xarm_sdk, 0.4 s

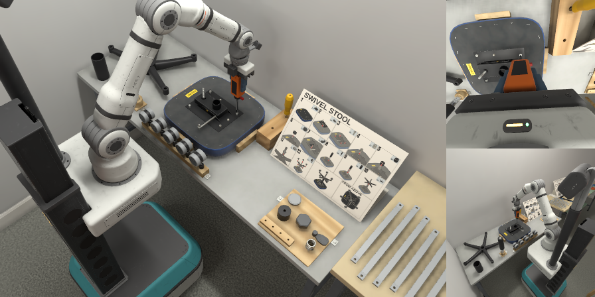R 599 -37 902, 0 0 -100, 2 -100 0, 42. Base. Camera -239 -814 1965, 43 44 -79, 72 -70 0
arm.set_servo_cartesian([598.7, -36.7, 902.5, -179.9, 0.0, 1.0])
arm.set_gripper_position(323)
base.move(0.0, 0.0, 0.0)

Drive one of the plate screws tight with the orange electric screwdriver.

arm.set_servo_cartesian([598.7, -36.7, 893.3, -179.9, 0.2, 0.6])
arm.set_gripper_position(247)
base.move(0.2, 0.0, 0.0)
